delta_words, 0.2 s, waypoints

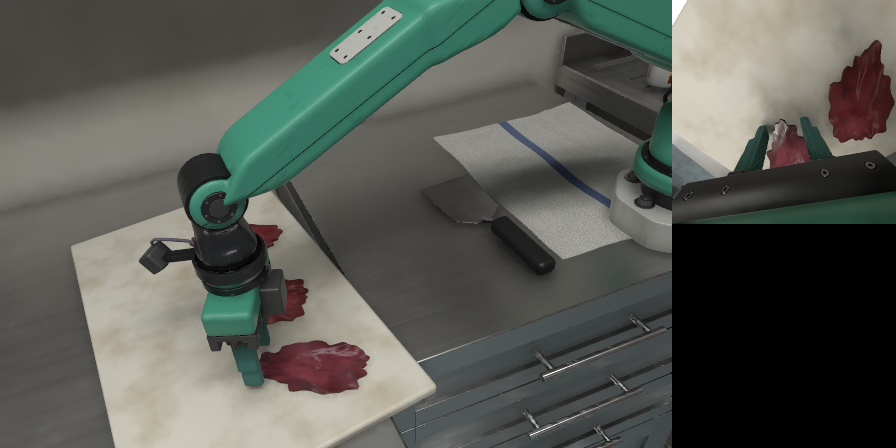R -131 475 402, 0 100 0, 3 0 100, 45. Camera 507, -5 60 80, 100 9 0

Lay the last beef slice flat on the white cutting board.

R tipaway 0 open 11
